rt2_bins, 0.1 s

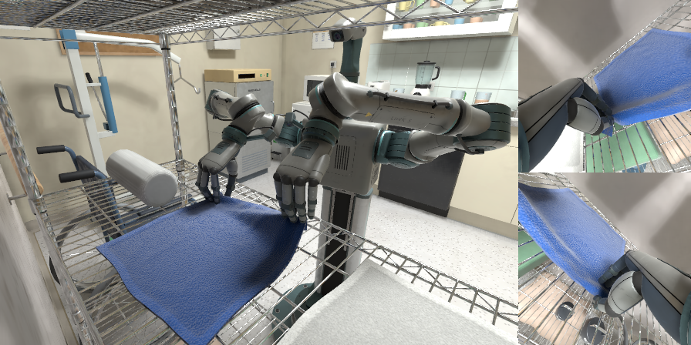R 570 -123 981, 5 -1 -100, 99 -12 5, 25, tips 15 25 122, 21 64 123, 4 66 123, -13 68 119, -28 69 108. L 624 95 1033, 5 0 -100, -100 7 -5, 0, tips 15 -39 123, 21 -53 121, 4 -52 124, -12 -48 120, -28 -50 106. Camera 1005 289 1284, -76 -52 -38, -56 83 -1

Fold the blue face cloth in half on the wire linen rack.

0 128 128 128 128 128 128 213 128 128 128 128 128 128 128 127 128 128 127 128 128 127 128 128 128 128 128 128 128 255 128 128 128 128 128 128 128 128 128 128 128 128 128 128 128
